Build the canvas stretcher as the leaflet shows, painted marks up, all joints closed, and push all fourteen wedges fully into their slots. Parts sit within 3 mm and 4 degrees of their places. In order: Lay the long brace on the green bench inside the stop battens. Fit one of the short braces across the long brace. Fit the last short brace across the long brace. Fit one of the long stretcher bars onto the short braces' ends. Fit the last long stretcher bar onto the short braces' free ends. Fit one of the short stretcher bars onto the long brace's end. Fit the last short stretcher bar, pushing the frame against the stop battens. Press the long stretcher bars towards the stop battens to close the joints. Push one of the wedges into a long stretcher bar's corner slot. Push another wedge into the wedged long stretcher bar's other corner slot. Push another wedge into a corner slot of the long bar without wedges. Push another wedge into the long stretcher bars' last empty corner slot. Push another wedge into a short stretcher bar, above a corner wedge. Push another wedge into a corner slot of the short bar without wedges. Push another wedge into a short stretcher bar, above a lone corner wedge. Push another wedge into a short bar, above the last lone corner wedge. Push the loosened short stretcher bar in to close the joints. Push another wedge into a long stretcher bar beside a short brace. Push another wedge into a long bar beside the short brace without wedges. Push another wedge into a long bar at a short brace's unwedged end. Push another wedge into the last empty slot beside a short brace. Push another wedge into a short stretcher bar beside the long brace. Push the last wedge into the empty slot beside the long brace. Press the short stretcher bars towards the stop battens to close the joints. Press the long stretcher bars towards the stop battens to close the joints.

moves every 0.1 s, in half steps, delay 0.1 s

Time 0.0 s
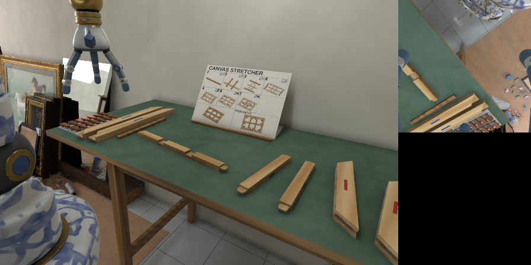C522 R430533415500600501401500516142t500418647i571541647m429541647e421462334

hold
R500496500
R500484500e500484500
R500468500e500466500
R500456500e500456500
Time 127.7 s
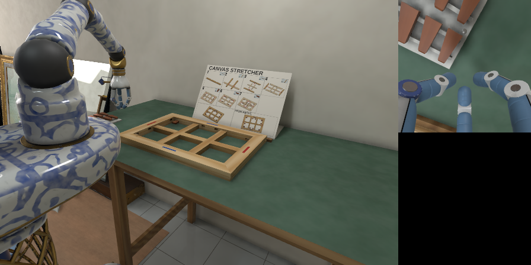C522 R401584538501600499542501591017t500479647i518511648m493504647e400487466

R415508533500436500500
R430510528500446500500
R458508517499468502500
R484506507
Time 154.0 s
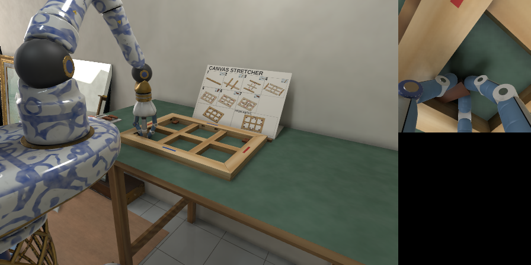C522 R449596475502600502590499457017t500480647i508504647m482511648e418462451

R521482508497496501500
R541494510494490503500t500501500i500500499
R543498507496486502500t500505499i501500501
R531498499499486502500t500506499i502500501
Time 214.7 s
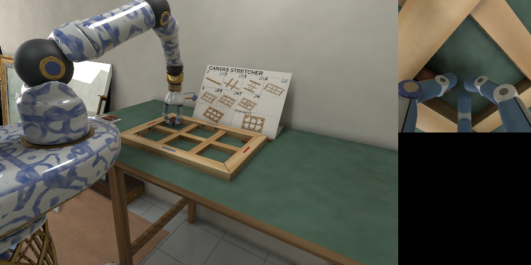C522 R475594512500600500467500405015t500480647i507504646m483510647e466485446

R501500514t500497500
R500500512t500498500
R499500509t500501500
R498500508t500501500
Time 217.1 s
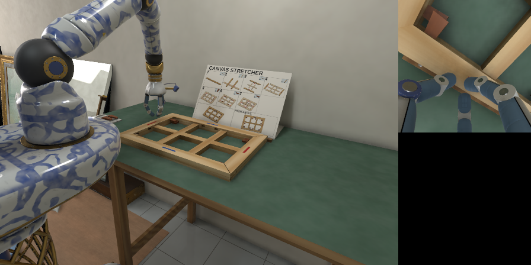C522 R447584512501600500451501413016t500479647i507504646m483510647e450471449

R372500508500522500500
R373500511500522500500
R374502509500524500500
R371502510500524500500
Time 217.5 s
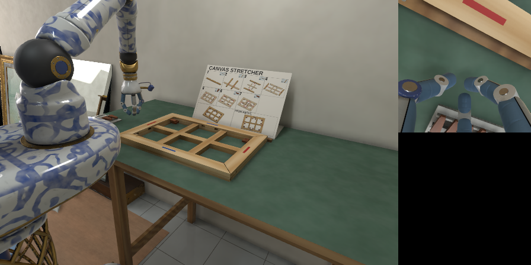C522 R420584513501600500437501422016t500479647i507504646m483510647e434469454

R371500510500524500500
R372502508500524500500
R372502508500522500500
R374502509500522500500
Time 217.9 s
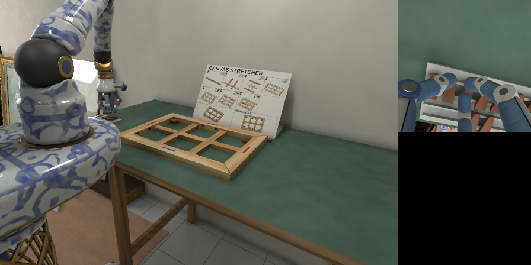C522 R392584514501600500424501435016t500479647i507504646m483510647e417471458

R378500509500522500500
R394502507500520500500e429520507
R407502508500516500500
R419508508502514501500
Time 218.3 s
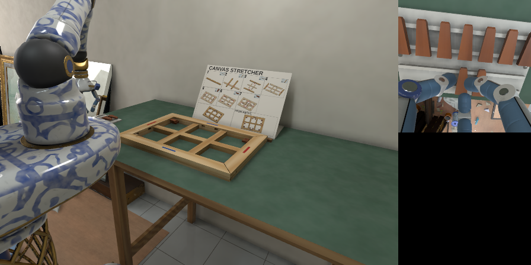C522 R370584515502600499416501446016t500479647i507504646m483510647e405475460

R431512506502512501500
R460510504
R486504504500502500500
hold
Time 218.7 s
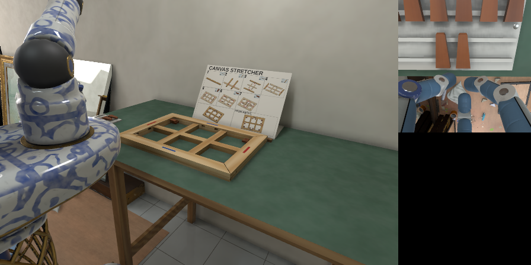C522 R356585516502600499411501454016t500479647i507504646m483510647e395480461

hold
Ri507504500m495503500
hold
Ri507504499
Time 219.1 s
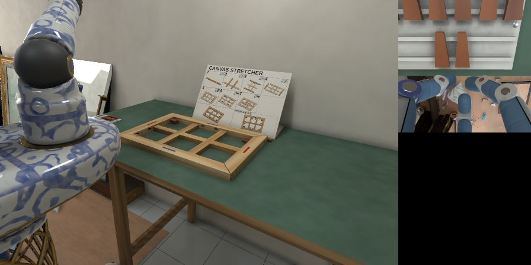C522 R356585516502600499411501454020t500479647i510506646m481511647e396480461

Ri507504499
Ri509505500
Ri510506501
Ri511506501
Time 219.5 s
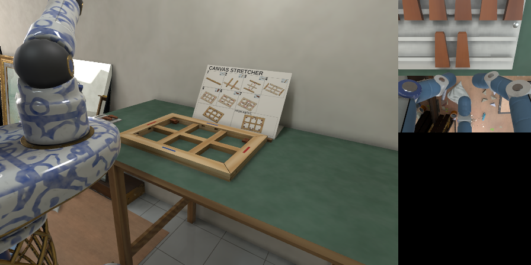C522 R356585516502600499411501454029t500479647i519511646m478512647e396480461

hold
hold
R513512494
R527522486
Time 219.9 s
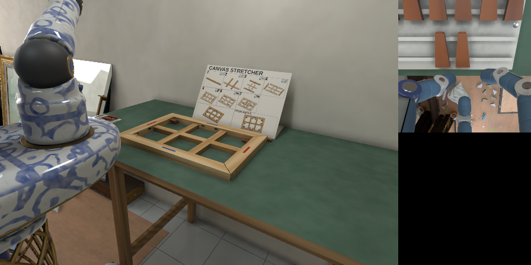C522 R357586515502600499411501454036t500479647i528516646m478512647e396479461

R529528487
R522532490
R510530494
R503522499
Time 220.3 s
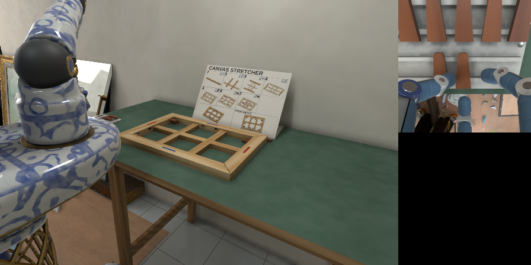C522 R361592512502600499411501454036t500479647i528516646m478512647e398479462

R499514502
R497510501
R498506499
hold
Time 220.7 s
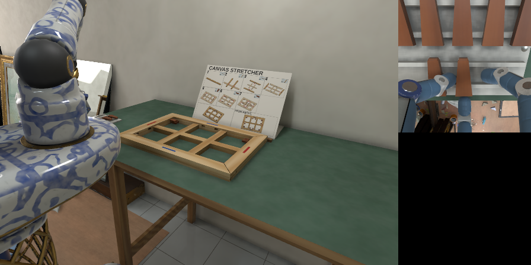C522 R361594512502600499411501454036t500479647i528516646m478512647e398480462

hold
hold
Rt500504500i493496502m507496501
hold
Ri492495501m507496501
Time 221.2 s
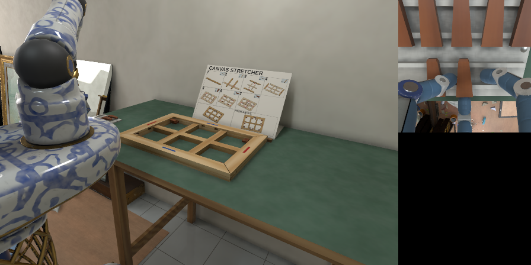C522 R361594512502600499411501454028t500482647i524514648m482510648e398480462

Ri489494499m509495499
hold
Ri492496498m506496498
Ri490494496m508495497
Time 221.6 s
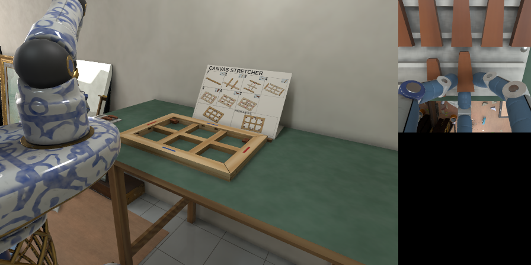C522 R361594512502600499411501454018t500481647i517510648m488506648e398480462

Rt500503499i488493494m511495496
Rt500505498i487492493m513495494
Rt500508496i488491492m514496493
Rt500510495i488490492m514496492
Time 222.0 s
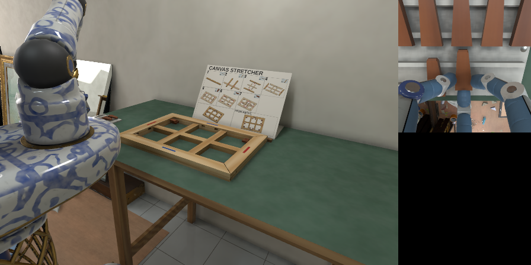C522 R361594512502600499411501454015t500480648i514509647m491504647e398480462

Rt500512494m514497492
R501496503t500503500i499499500m500501500
R506470501500504500500t500501500
R515444497500516500500i498499499m499499500
